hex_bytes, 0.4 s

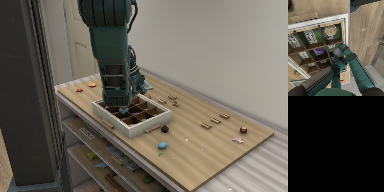R -76 581 1067, -22 97 0, -97 -22 2, 39, tips 0 33 137, 22 13 163, -22 13 163. Base. Camera 694, 0 45 90, 100 1 0

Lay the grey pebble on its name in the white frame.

50FA1A87F8057BE8E9D5F800800800800800800800800800800800800
